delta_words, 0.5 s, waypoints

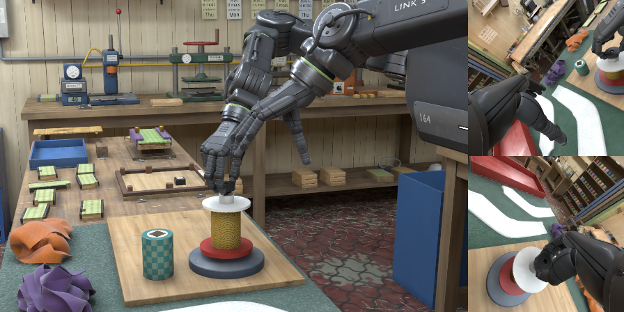R -15 294 1045, 1 100 1, -60 1 -80, 24, tips 11 22 104, 20 59 105, 5 58 105, -8 34 50, -18 33 45. L 55 193 833, 0 100 0, 100 0 -2, 81, tips 13 10 103, 18 -89 104, 3 -90 105, -11 -90 102, -24 -88 86. Base. Camera 459, 0 22 97, 100 0 0

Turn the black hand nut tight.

R right 1 near 1 cw 64 tipleft 1 close 15t504511497i499492498m501495499r499502497l500501498 L right 1 ccw 1 B500500500
